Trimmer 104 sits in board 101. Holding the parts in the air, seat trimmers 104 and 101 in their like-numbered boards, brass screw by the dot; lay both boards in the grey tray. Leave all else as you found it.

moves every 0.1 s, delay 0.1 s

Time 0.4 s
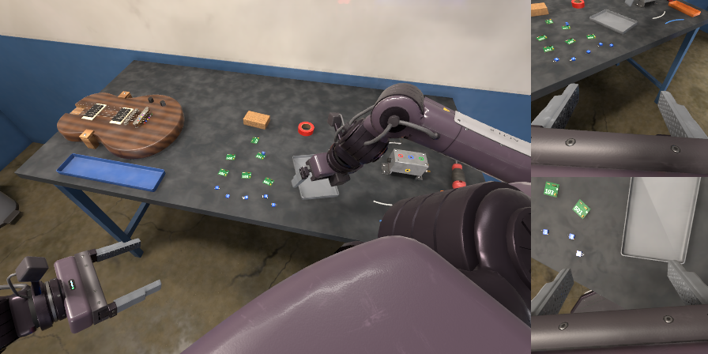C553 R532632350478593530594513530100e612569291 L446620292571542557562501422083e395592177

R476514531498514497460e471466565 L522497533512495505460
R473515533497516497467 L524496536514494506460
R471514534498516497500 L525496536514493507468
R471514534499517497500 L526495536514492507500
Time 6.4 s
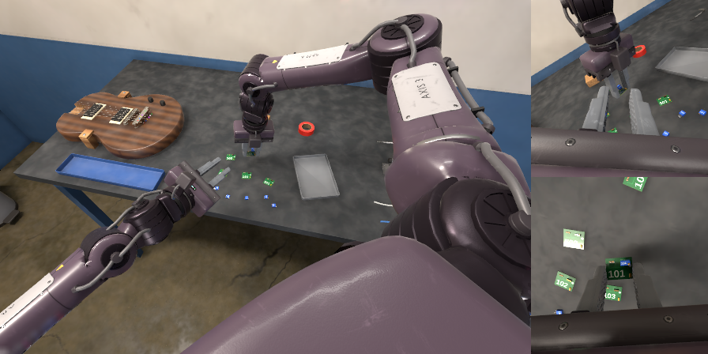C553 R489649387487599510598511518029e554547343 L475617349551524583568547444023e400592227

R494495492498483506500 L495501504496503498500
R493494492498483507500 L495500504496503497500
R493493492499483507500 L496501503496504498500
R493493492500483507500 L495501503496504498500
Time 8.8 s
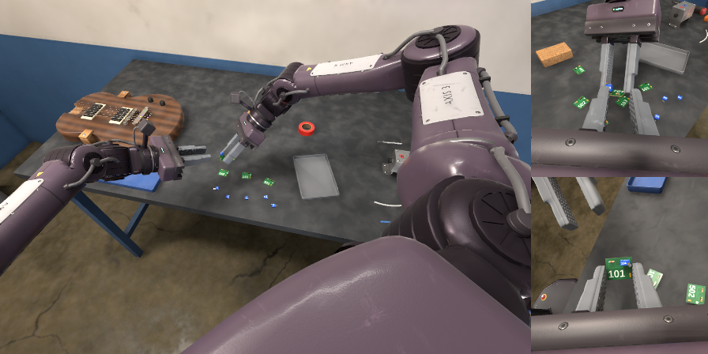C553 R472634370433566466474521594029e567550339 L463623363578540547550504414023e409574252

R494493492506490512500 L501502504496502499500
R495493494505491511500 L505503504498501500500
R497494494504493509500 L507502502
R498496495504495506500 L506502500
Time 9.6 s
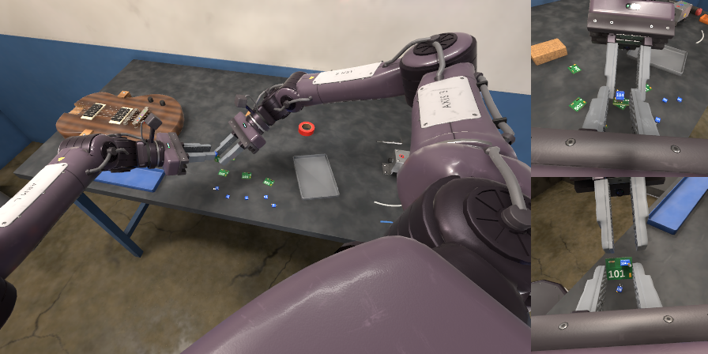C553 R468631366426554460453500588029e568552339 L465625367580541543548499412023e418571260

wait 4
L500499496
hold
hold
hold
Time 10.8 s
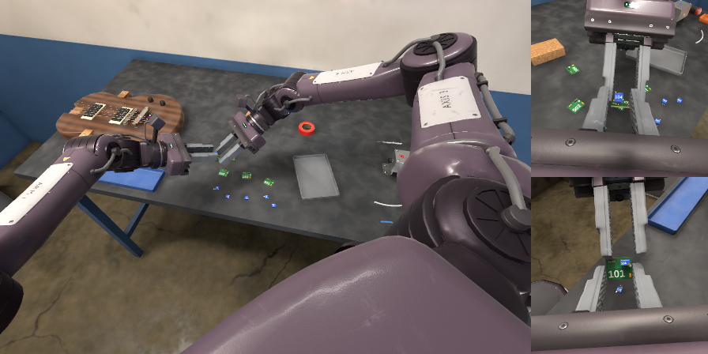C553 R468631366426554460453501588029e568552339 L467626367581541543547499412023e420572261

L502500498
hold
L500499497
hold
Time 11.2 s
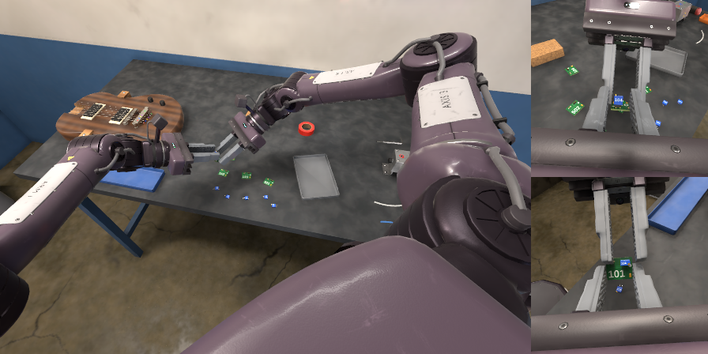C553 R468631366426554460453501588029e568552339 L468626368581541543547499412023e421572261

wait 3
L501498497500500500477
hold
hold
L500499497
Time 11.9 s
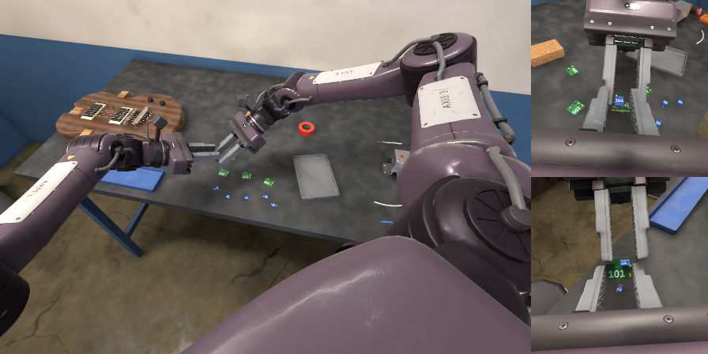C553 R468631366426554460453501588029e568552339 L468626368581541542547499412019e421571262

hold
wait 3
L501498497
L502496498
L503494499
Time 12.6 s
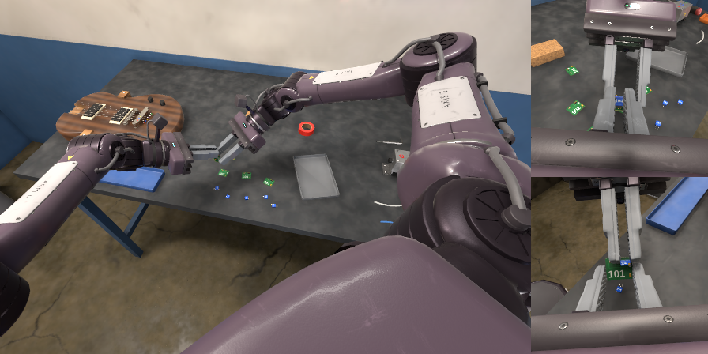C553 R468631366426554460453501588029e568552339 L468626368580541542547499412009e421571261

L505493499
L506492499
L506492499
L502496498
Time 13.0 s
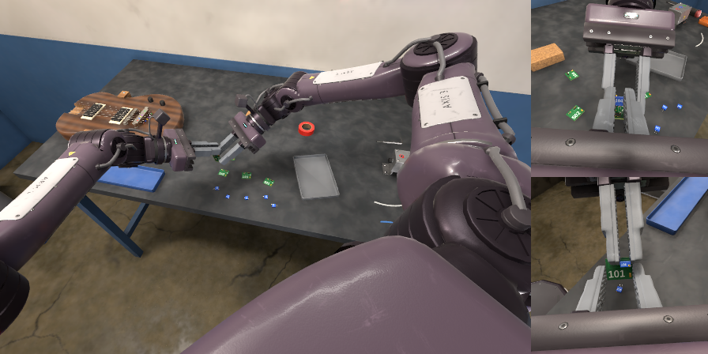C553 R468631366426554460453501588029e568552339 L470623369581541542547499412009e422570262

hold
hold
L493495494
R501499499 L487492491
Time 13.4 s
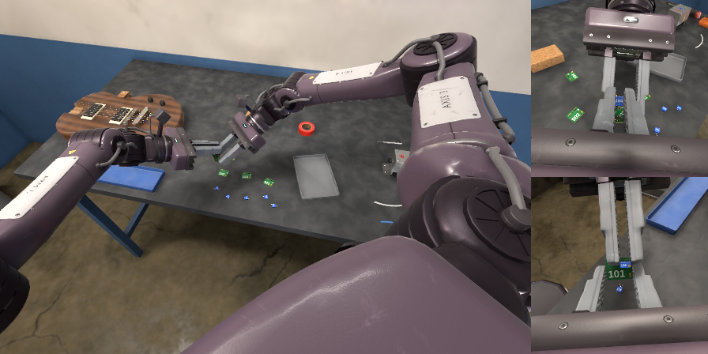C553 R468631366426554460453501588029e568552339 L470623369581541542547499412009e422570262

R503502502500501497500 L486492490
R507505505501503494500 L489493490
R512508510502505491500 L492495492
R517511514502506488500 L494496494
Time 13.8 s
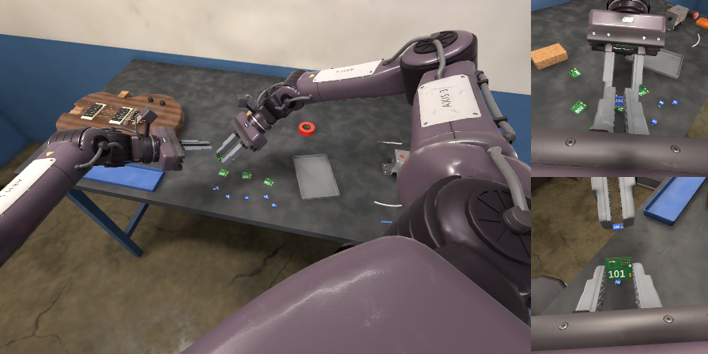C553 R472634369429560464457503590029e568551339 L463620366580541543547499412009e415569258

R520514517503507486500
R520515519504508485500e493499503
R521515519504509484500e493502503
R522515518504510484500e493501503
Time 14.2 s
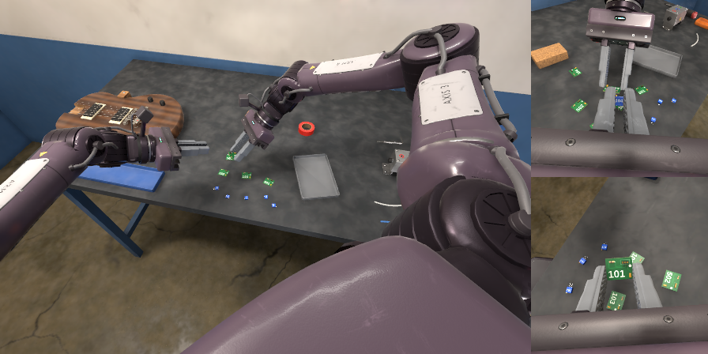C553 R481640378441576475469507595029e566549340 L463619365581541542547499412009e414569258

R522514519504510485500
R521514519505510486500
R521514519505511486500e490502504
R521514519505511486500e489506504
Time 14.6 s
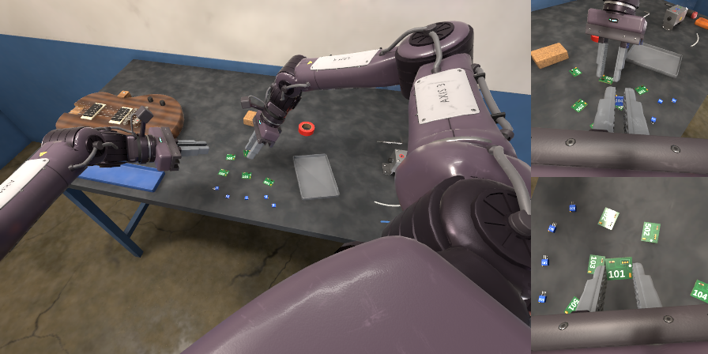C553 R490647387456589489487506599029e564549340 L463619365581541542547499412009e414569258

R520514517505510488500
R517513514505508490500
R512513509504506493500
R507514504502504496500
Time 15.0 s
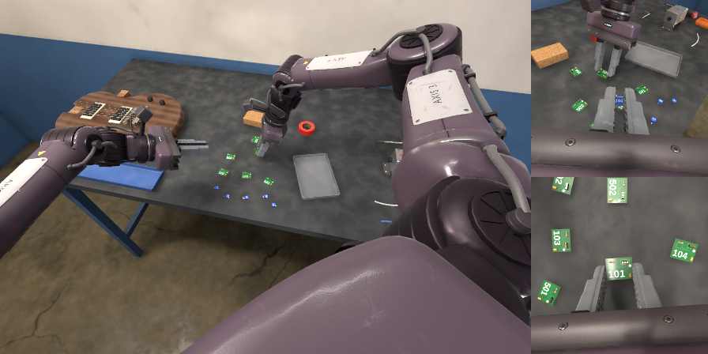C553 R497652394468595499499501600029e562550341 L463619365581541543547499412009e414569258

R503513501501501498500
R501510499501500499500
R500506498
R500503498
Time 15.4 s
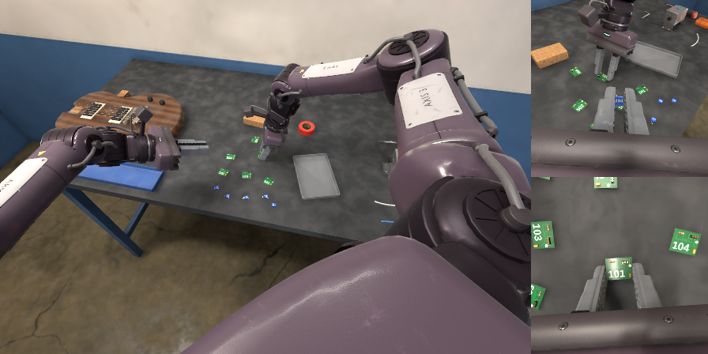C553 R498658395471596501501499600029e560552341 L463619365581541542547499412009e414569258

R500501499
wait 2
R500499498500500500512
hold
R500498498
hold
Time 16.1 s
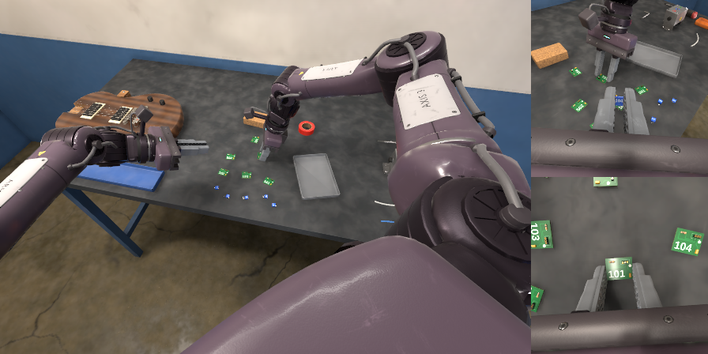C553 R498659395471596501501500600029e559553342 L463619365581541542547499412009e414569258

hold
hold
hold
hold
R500492499500500500505 L498495495498499498500
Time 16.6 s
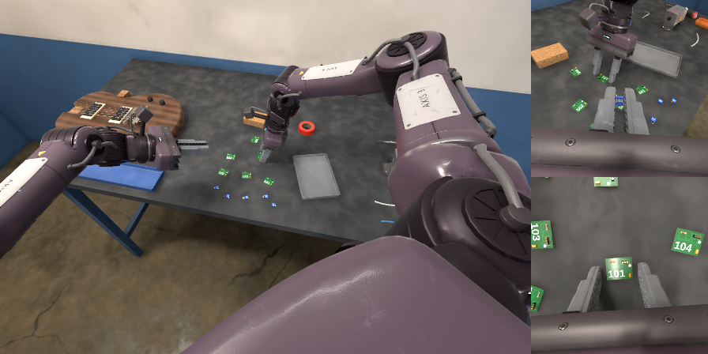C553 R498659395471596501501500600041e559553342 L463619365581541542547499412009e414569258

R500484500500501500500 L495490493496499496500
R498477504500503498500 L492485490494499494500
R496476510499505496500 L491483489492498493500
R494482517498508495500 L490483489492498493500
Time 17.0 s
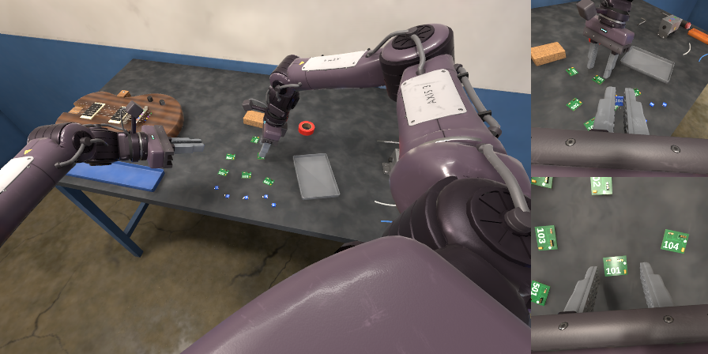C553 R497651398474597501505500600046e558549342 L459613362583538541549487414009e410568256

R493491522498511493500 L491484490493499494500
R493500524499512492500 L493487492495499495500
R493505523499512493500 L496491494496500496500
R495506518499509494500 L498494494497500498500
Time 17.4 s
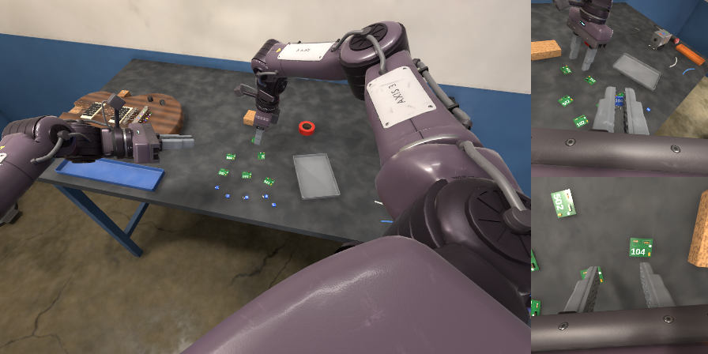C553 R495650409484599502523502597046e539552343 L456608360585535539549476416009e408566254

R497505512500507496500 L499495495498500499500
R498504507501505497500
R499503504501503498500 L501498497
hold
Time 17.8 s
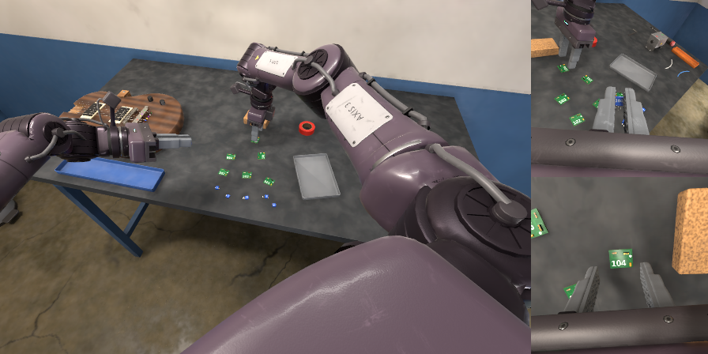C553 R493653414489599503531501595046e525559341 L456607359585535538548474417009e408566254

hold
R501498497
R501498496
hold
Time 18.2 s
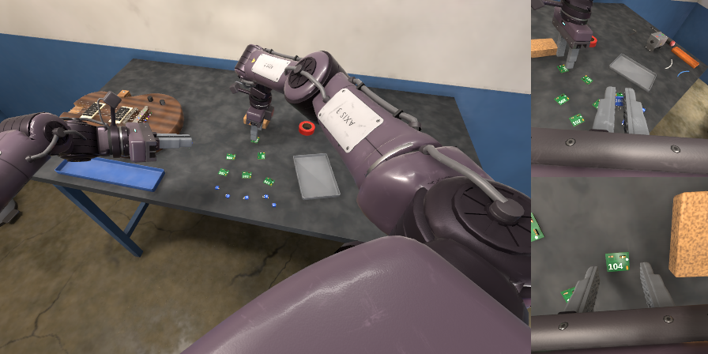C553 R493653414489599503531500595046e524560340 L456607359585535538548474416009e408566254

hold
R501503495
R501508495501501499500
R501511494
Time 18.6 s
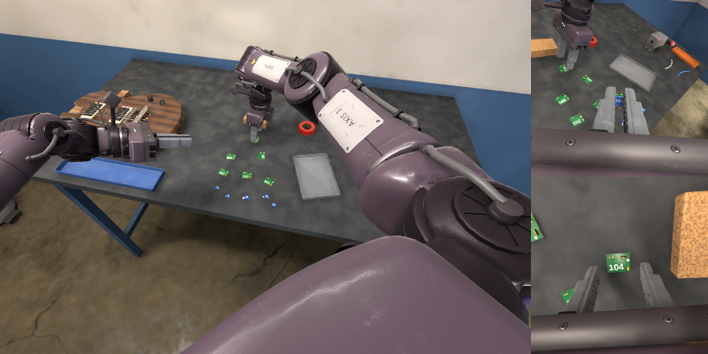C553 R493654414490599503531500595046e524560340 L456607359585535538548474416009e408566254

R501510494
R501508495
R501505496
R501503496
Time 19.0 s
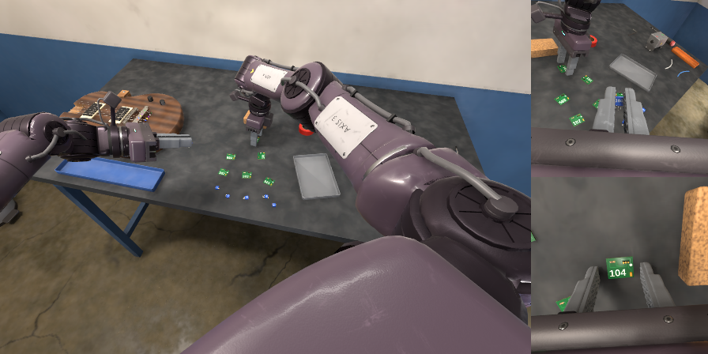C553 R493659414491599504532500595046e522564339 L456607359585535538548474416009e408566254

R501501495
R501500495
hold
hold
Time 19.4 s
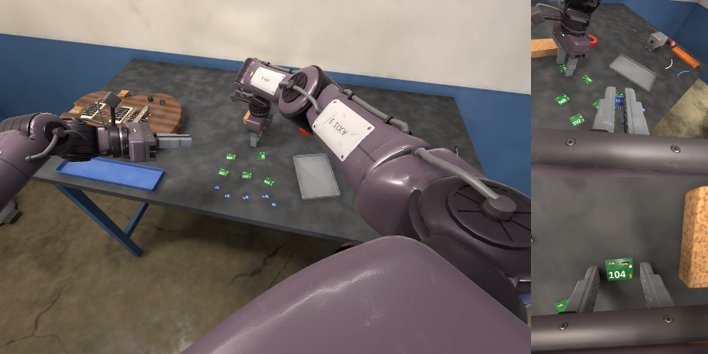C553 R493659414490599504532500595045e522565339 L456607359585535538548474416009e408566254

R501500495500500500460
R502499495500500500460
R502499495500500500460
R502499496500500499460
hold
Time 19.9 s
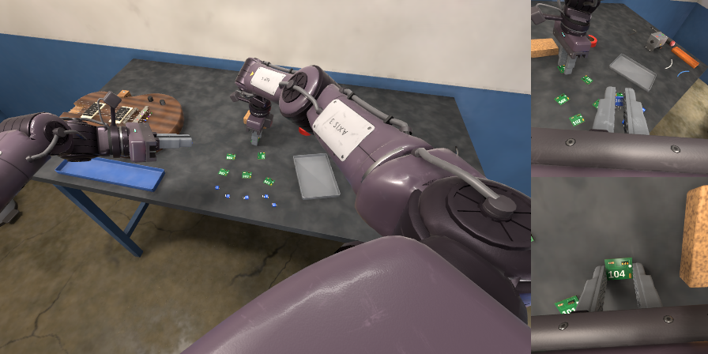C553 R493659414491600503531500595029e521565339 L456607359585535538548474416009e408566254

R501499496501500500500
hold
hold
R503494496503501501500 L505500497501500500500
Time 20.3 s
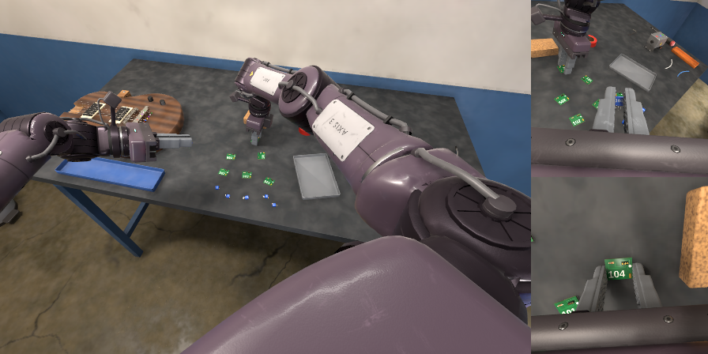C553 R493659414491599504531499595029e522565339 L456607359585535538548474416009e408566254

R503487494505500502500 L509501497502500501500
R503480486504495505500e547481511 L515503497503500502500
R502477478503491507500e553485506 L520503496504500503500
R502478472500488509500 L522504495505500503500
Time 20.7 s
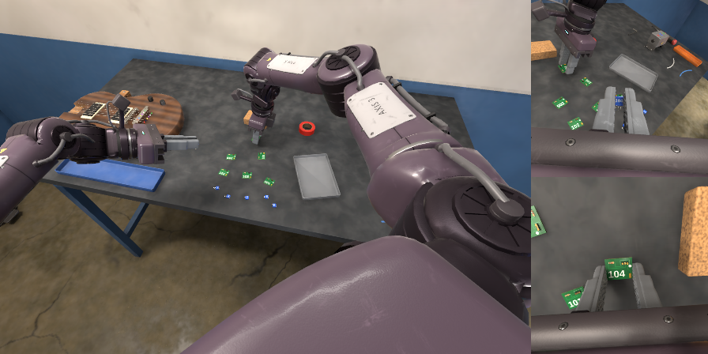C553 R494653409484598509526495597029e544557343 L462609359584536540549479415009e407569252

R501483468497486509500 L523506496505500503500e506513500
R501487467496485509500 L522506497505500504500
R501487467496485509500 L523507497505500504500
R502487467497486510500 L523506497505500504500
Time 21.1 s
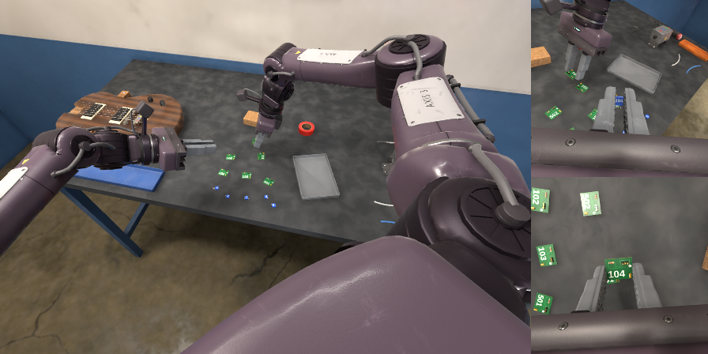C553 R495647396469595501504501600029e562553341 L472612358582538542550488414009e408574251

R503487467497486511500 L524505496506500504500
R503486467497486511500 L524505496505500504500
R503486467498486510500 L523506497505500504500
R502486468499487511500 L523506498505501504500
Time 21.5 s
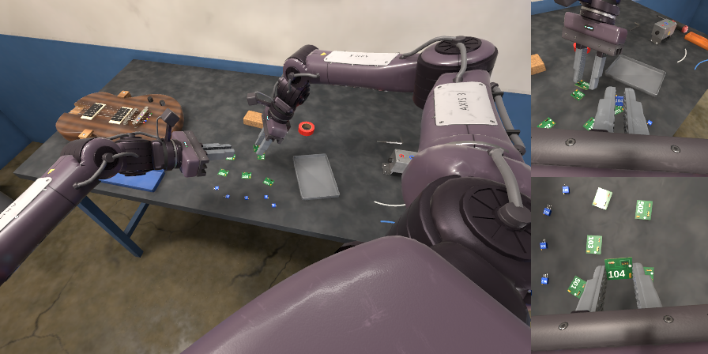C553 R496641384457590491486503599029e572552337 L481614358580539545550497413009e409577251

R502486469499487512500 L523506497505501504500
R503486468499487512500 L523506497505500504500
R503486468500488512500 L523506498505500503500
R504487470501489511500 L519505500504500502500
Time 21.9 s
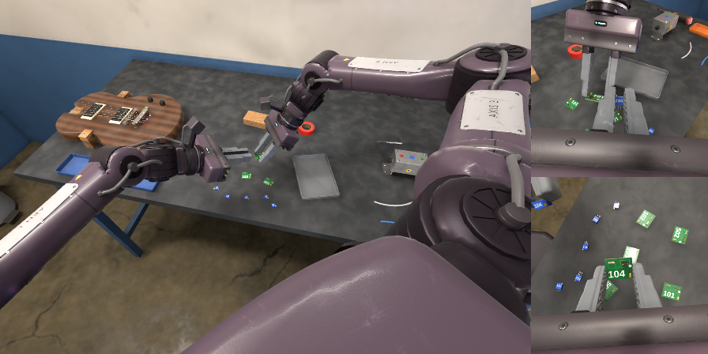C553 R497636371444581481466499594029e583552331 L492618358578541547549506413009e412579252

R503488474501490510500 L515505501502500502500
R502490479500492508500 L511504502
R501493485500494506500 L507503502
R500495489500496505500 L505502501
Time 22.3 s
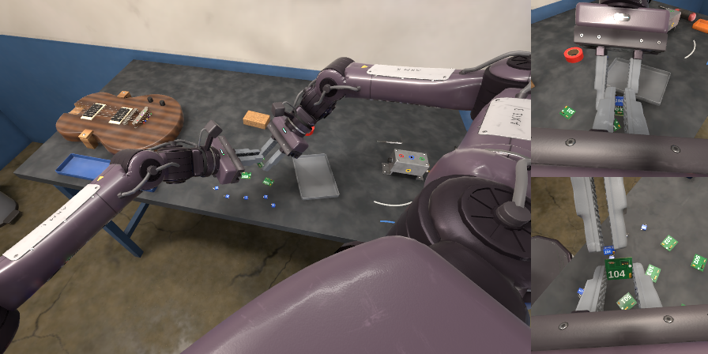C553 R498631361436572473454492588029e591552325 L498620359577541548549510413009e416580255

R500496492500497503500 L503501500
R501497495
hold
hold
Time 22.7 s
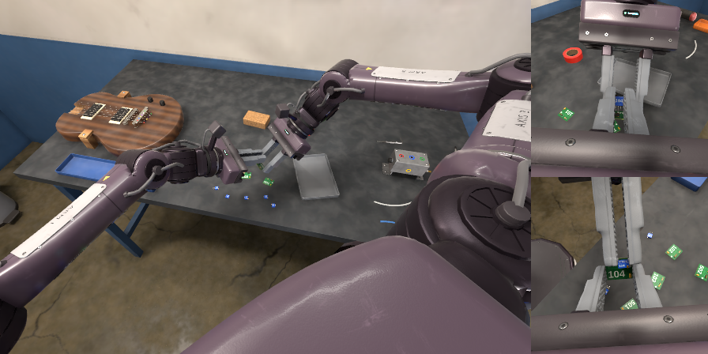C553 R498630359435570471451491587029e592552324 L499621360577541548549510413009e417580256

hold
L500499499
hold
L501500500
L501502500
L501502500
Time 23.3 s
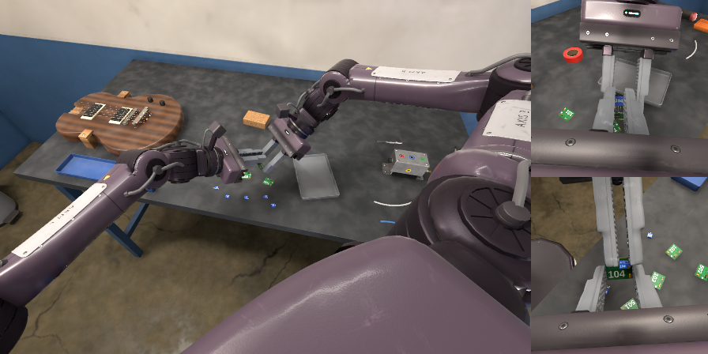C553 R498630359435570471451491587029e592552324 L499621360577541548549510413009e418580256

hold
L500500499
hold
hold
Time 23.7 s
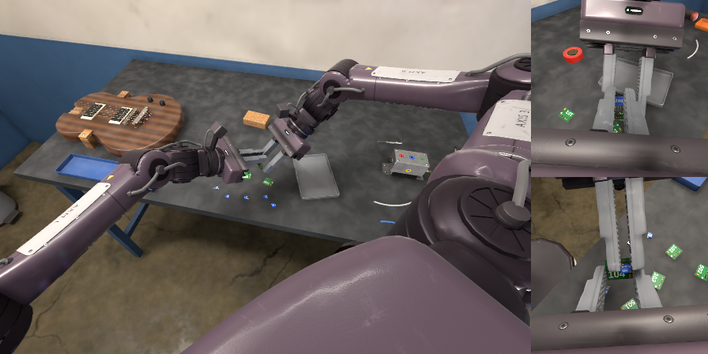C553 R498630359435570471451491587029e592552324 L500622361577541548549510413009e418581256

hold
hold
hold
L500499499
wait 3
L499500497
L498501497
L498501497499500501500
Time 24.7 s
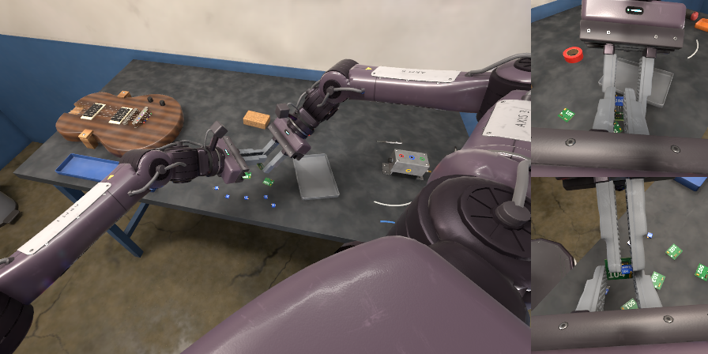C553 R498630359435570471451491587029e592552324 L499622361577541548549510413009e418581256

L499501498
L500500498500500500500
L499500498
L498501498
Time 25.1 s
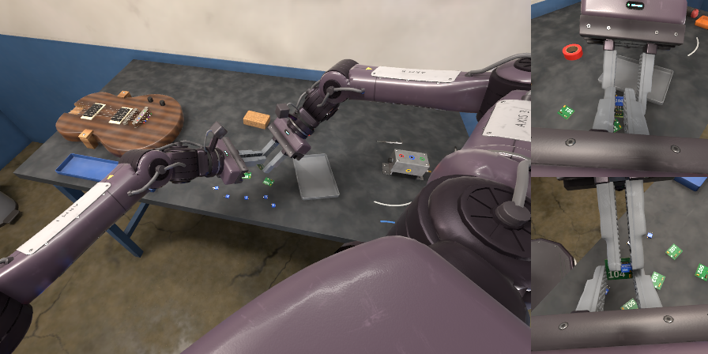C553 R498630359435570471451491587029e592552324 L499623360577542548549509413009e418581256

L498501497
L498501497
hold
hold
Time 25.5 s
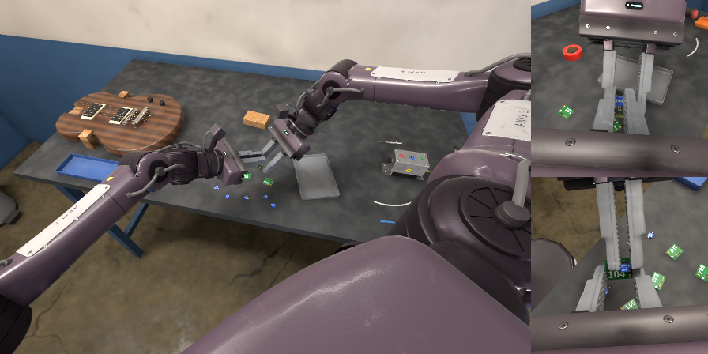C553 R498630359435571471451491587029e592552324 L499623360577542548549509413009e418581256

hold
L498502498
L496503497
L495505497
L495506497
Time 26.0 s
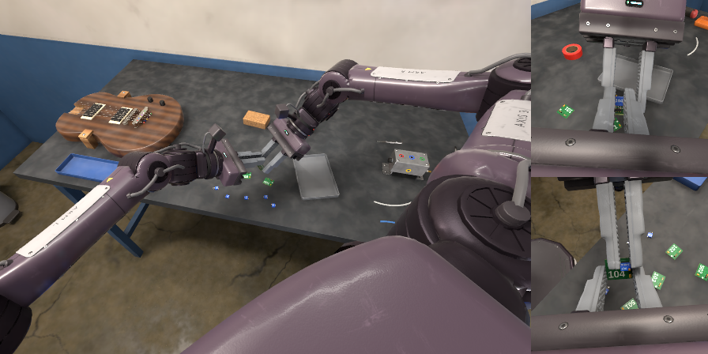C553 R498630359435571471451491587029e592553325 L498624360578541548548509413009e417581256

L495506497
L495506497
L495505497
hold
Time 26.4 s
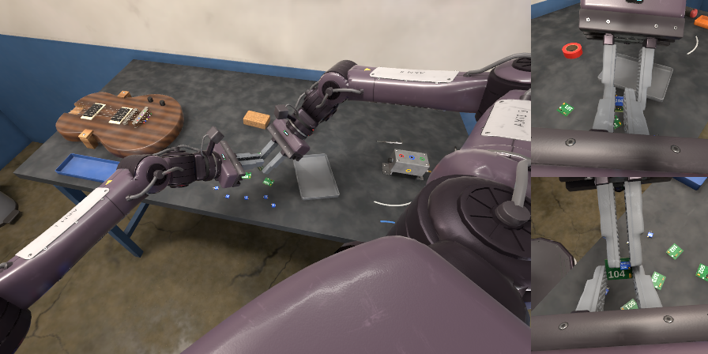C553 R498631359436571471452491587029e592553325 L498625360578541548548509413009e417582255

hold
L499500499
L501498500
L502497500
L501497499
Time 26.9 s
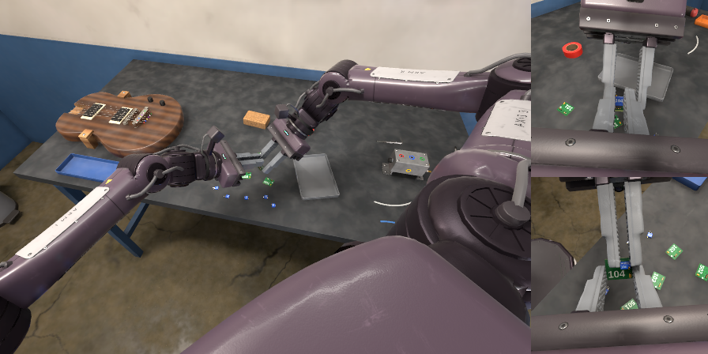C553 R498630359435571471452491587029e592553324 L498625360577542548549509413009e418581256

hold
hold
hold
L500498499501500500514
hold
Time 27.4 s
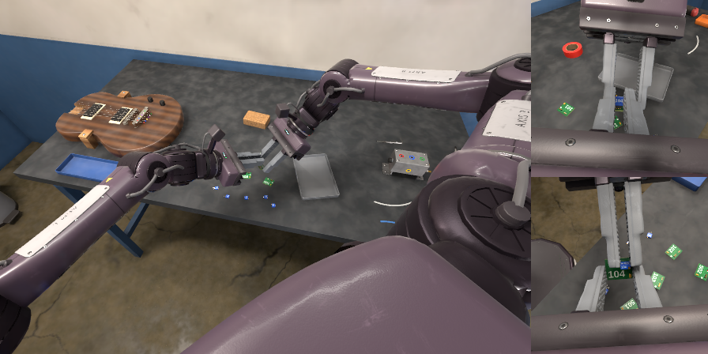C553 R498630359435570471452491587029e592552324 L498624360577542548549509413009e418581256

hold
hold
hold
hold
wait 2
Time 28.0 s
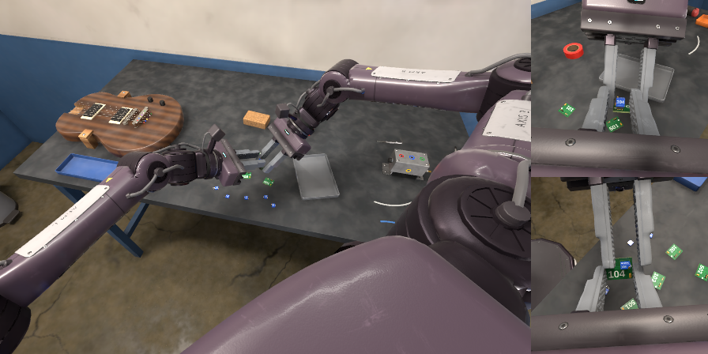C553 R498630359435570471451491587029e592552324 L498624360577542548549510413023e418581256

L495496494
R501499498 L489493491
R506502499501501497500 L486492490
R513507500502501494500 L488493491
R522511502503501491500 L491494493
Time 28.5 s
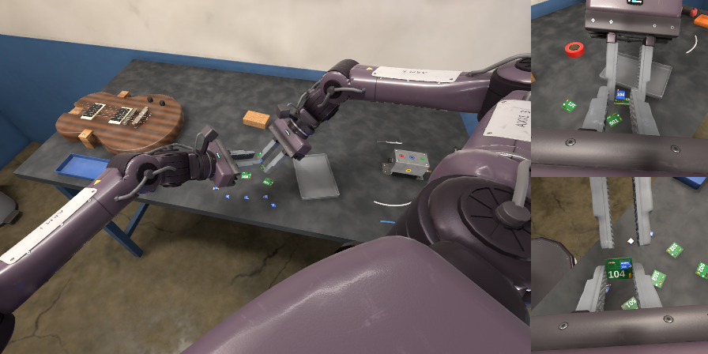C553 R500631359437573472452492587029e593552324 L494622357577542548549510413023e412580252

R530515504504502487500 L495495495
R535517504505503485500 L497497497
R537517504505503484500
R538518504506503484500
